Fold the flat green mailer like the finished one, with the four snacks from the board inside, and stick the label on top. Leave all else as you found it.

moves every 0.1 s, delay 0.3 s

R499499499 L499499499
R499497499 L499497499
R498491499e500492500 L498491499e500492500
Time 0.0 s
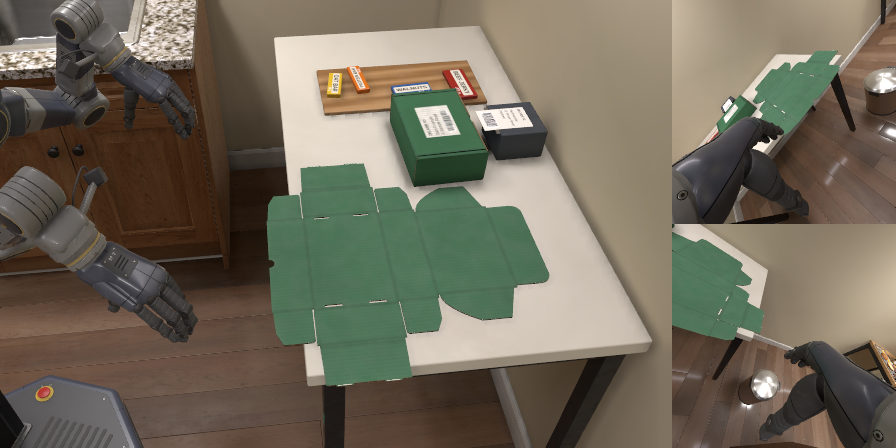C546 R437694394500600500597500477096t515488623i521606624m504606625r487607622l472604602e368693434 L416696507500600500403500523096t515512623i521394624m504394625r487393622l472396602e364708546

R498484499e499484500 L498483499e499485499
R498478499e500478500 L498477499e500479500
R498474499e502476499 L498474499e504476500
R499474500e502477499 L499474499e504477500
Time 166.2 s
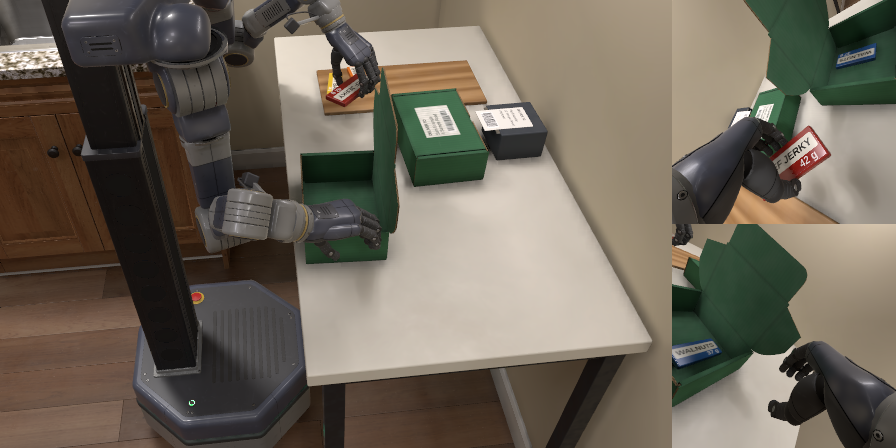C546 R509709443530594514584467544045t515517625i521576625m504577626r487577622l472580609e449723468 L508714570505600506425500566053t515487625i521419625m504419625r487421622l472410609e438714616

L508502441499521501500e566480506
L515502439499520501500e567481489
L517501437499520500500
L517502435499521499500
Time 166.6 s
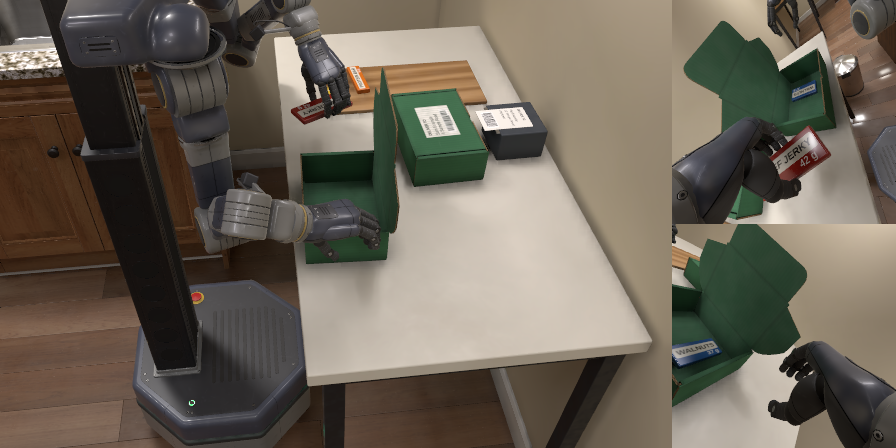C546 R508709443530594514584467544045t515517625i521576625m504577626r487577622l472580609e449723468 L495713549507600504449500586053t515487625i521419625m504419625r487421622l472409609e447712618

L515508441499518499500
R498499500 L512521456499513500500
L507532474498508500500
L503536489
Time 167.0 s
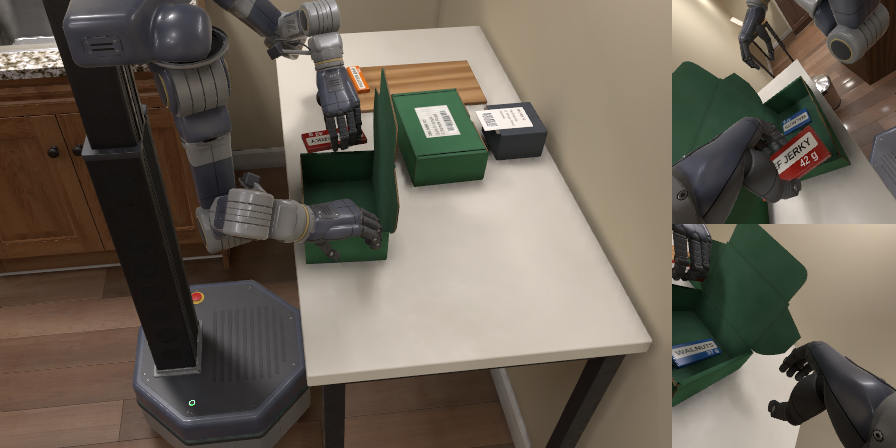C546 R509709443530594513584467544045t515517625i521576625m504577626r487577622l472580609e449723468 L502715522507600503479499598053t515487625i521419625m504419625r487421622l472409609e475703609

L500537498499501499500e484513502
L499537500e484511503
L500533500
L500525500
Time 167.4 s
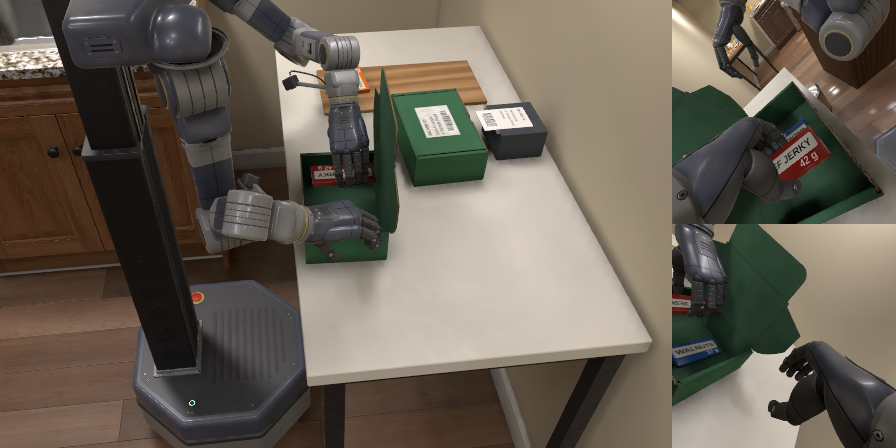C546 R509709443530594514584467544045t515517625i521576625m504577626r487577622l472580609e449723468 L506727509506600501492500600053t515487625i521419625m504419625r487421622l472409609e478704602

L499516501
hold
hold
L499499500
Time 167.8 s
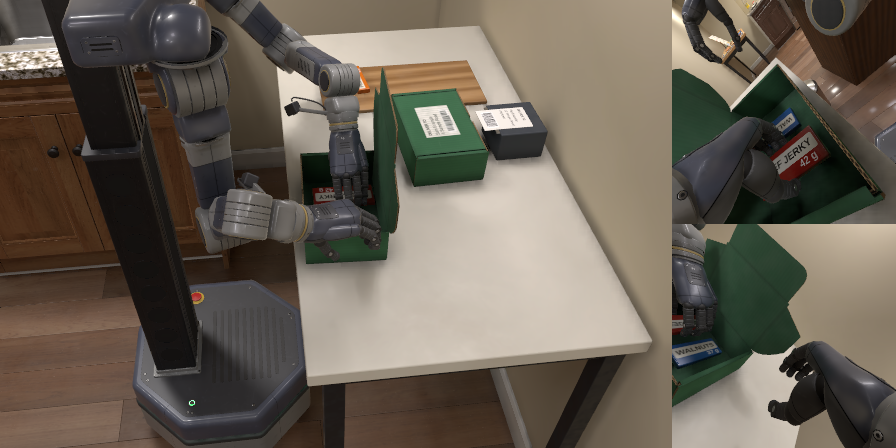C546 R509709443530594514584467544045t515517625i521576625m504577626r487577622l472580609e449723468 L506741509507600501492500600053t515487625i521419625m504419625r487421622l472409609e472709602

hold
Lt500496500i500503500m500501500
Lt500499500i500501500m500501500
Lt500501500i500499500m500499500r500498500l500499500
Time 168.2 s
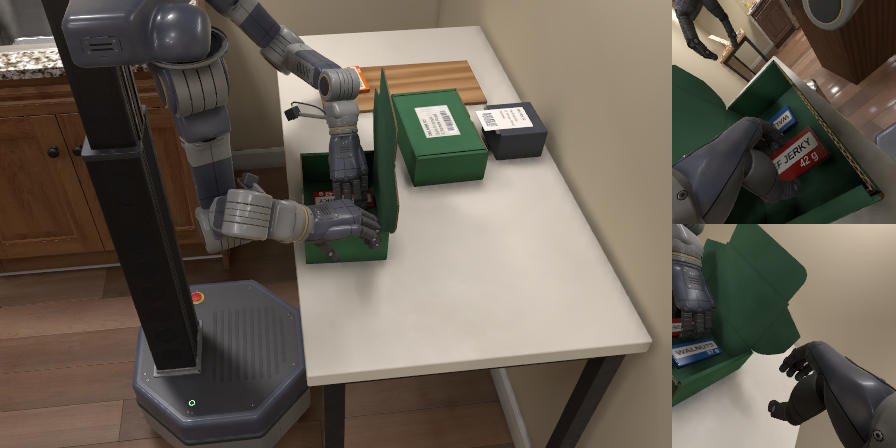C546 R509709443530594514584467544045t515517625i521576625m504577626r487577622l472580609e449723468 L506743509507600500492500600053t515487625i521419625m504419625r487421622l472409609e470709602

Lt500503500i500497500m500497500r500497500l500497499
Lt500504500i500496500m500495500r500495500l500496498
Lt500506500i500493500m500493500r500492500l500494498
Lr500493500l500497499
Ll499499500
Ll500502501
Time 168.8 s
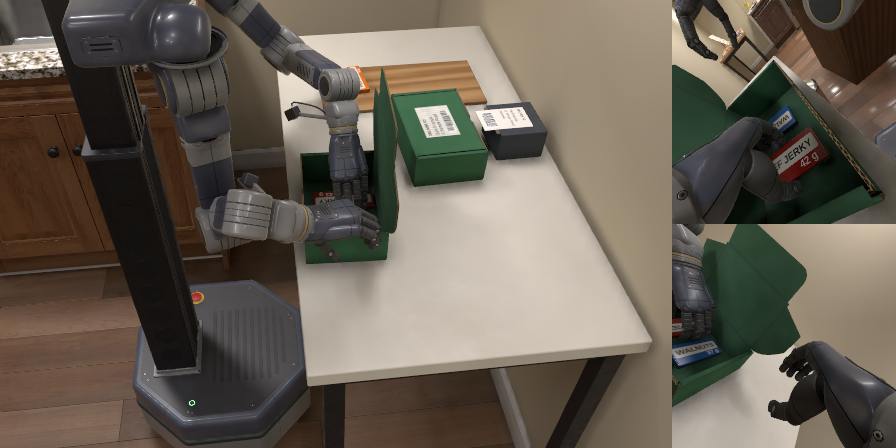C546 R509709443530594514584467544045t515517625i521576625m504577626r487577622l472580609e449723468 L506743509507600500492500600059t515490625i521417625m504417625r487418622l473408608e471709602

Ll500503501
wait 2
L499495501
L499485501
L499472500
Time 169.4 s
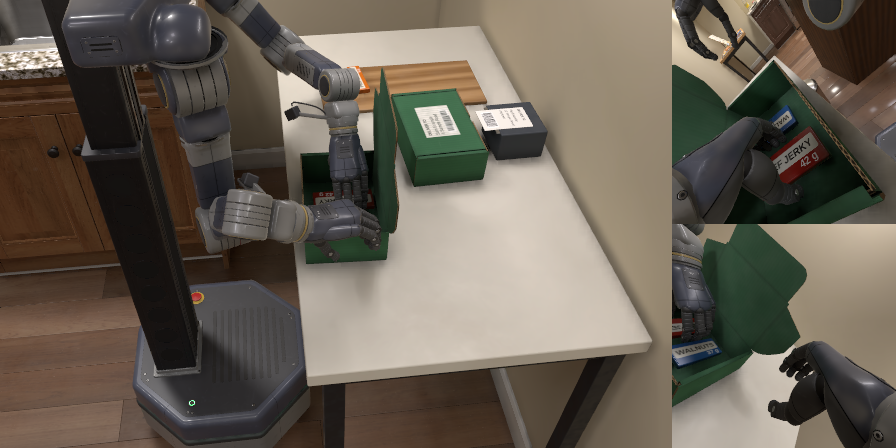C546 R509709443530594514584467544045t515517625i521576625m504577626r487577622l472580609e449723468 L506743509507600501492500600069t515495625i521411625m504411625r487411622l473409608e471709602

L499460500
L499453501
L499451501e526478498
L497460507500498500500e518483502
